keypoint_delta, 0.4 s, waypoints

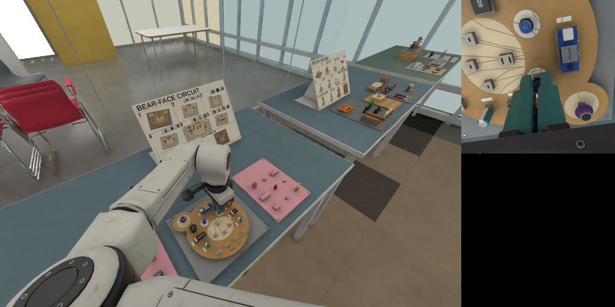R -38 538 324, 0 100 0, -63 0 77, 8. Base. Camera 585, 0 67 74, 100 0 0

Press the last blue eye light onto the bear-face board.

R500503500509500489490500512 B500500500
